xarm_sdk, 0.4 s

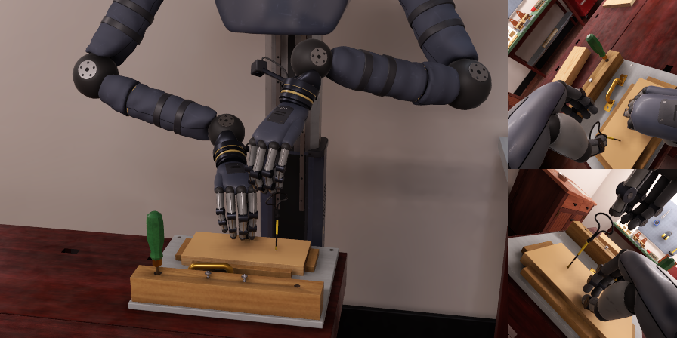R 432 -1 37, 36 14 -92, 87 32 39, 1, tips 15 39 124, 21 55 125, 4 55 125, -12 56 122, -27 58 110. L 460 44 155, -3 -1 -100, -90 43 2, 35, tips 15 -23 124, 21 -73 125, 4 -73 125, -12 -73 122, -27 -75 109. Base. Camera 1688 273 652, -91 -19 -36, -20 98 -1
right.set_servo_cartesian([432.3, -1.5, 37.4, 157.2, -0.3, 110.2])
right.set_gripper_position(13)
right.move_thumb(15.5, 38.7, 123.8)
right.move_index(20.9, 55.3, 125.3)
right.move_middle(4.3, 54.9, 124.8)
right.move_ring(-12.4, 56.0, 121.6)
right.move_little(-27.5, 57.7, 109.6)
left.set_servo_cartesian([459.7, 43.6, 154.9, 179.0, -1.4, -115.2])
left.set_gripper_position(311)
left.move_thumb(15.2, -23.1, 124.0)
left.move_index(20.9, -73.2, 125.1)
left.move_middle(4.1, -73.4, 125.2)
left.move_ring(-12.4, -72.5, 121.7)
left.move_little(-27.4, -74.8, 109.3)
base.move(0.0, 0.0, 0.0)

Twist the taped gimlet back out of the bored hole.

right.set_servo_cartesian([430.2, -3.0, 29.3, 157.9, -0.1, 110.2])
right.set_gripper_position(180)
right.move_thumb(14.5, 19.8, 126.9)
right.move_index(20.8, 55.0, 125.3)
right.move_middle(4.1, 54.4, 124.6)
right.move_ring(-12.5, 56.2, 121.7)
right.move_little(-27.5, 58.2, 109.7)
left.set_servo_cartesian([450.7, 54.4, 155.1, 180.6, -1.4, -163.9])
left.set_gripper_position(255)
left.move_thumb(15.0, -24.9, 124.5)
left.move_index(20.6, -68.9, 125.6)
left.move_middle(4.1, -68.9, 125.4)
left.move_ring(-12.3, -69.5, 121.6)
left.move_little(-27.4, -71.7, 109.3)
